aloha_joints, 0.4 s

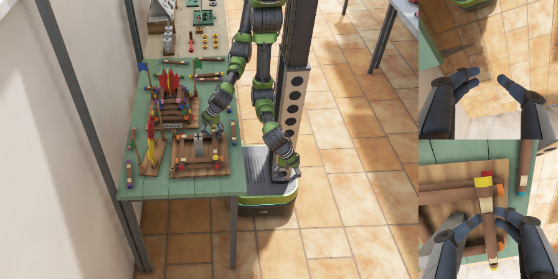R joints -71 32 58 -32 -79 -107, 319 322 924, -10 -1 -99, -99 -1 10, 18, tips 0 -18 144, 12 17 146, -12 17 146. L joints 90 1 104 -37 -89 -116, 12 633 944, 0 -1 -100, -94 35 0, 30, tips 0 24 146, 12 -23 146, -12 -23 147. Torso joints 748. Base. Camera 325 1640 2203, 1 -71 -71, -100 3 -4
[1.579, 0.021, 1.813, -0.642, -1.550, -2.021, 0.24, 0.000, 0.024, 0.146, 0.012, -0.023, 0.146, -0.012, -0.023, 0.147, -1.232, 0.562, 1.006, -0.566, -1.378, -1.866, 0.14, 0.000, -0.018, 0.144, 0.012, 0.017, 0.146, -0.012, 0.017, 0.146, 0.748, 0.000, 0.000, 0.000]

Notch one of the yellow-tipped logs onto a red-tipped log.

[1.579, 0.021, 1.813, -0.642, -1.550, -2.021, 0.24, 0.000, 0.024, 0.146, 0.012, -0.023, 0.146, -0.012, -0.023, 0.147, -1.226, 0.557, 0.990, -0.562, -1.347, -1.843, 0.03, 0.000, 0.002, 0.136, 0.012, -0.001, 0.138, -0.012, 0.000, 0.140, 0.748, 0.000, 0.000, 0.000]
